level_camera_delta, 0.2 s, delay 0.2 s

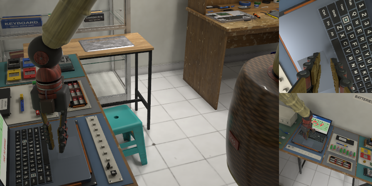R -234 567 752, -1 100 0, -100 -1 2, 20. Base. Camera 628, 0 47 88, 100 -1 0

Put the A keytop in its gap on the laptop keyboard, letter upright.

R611503470499600499500 B500500500
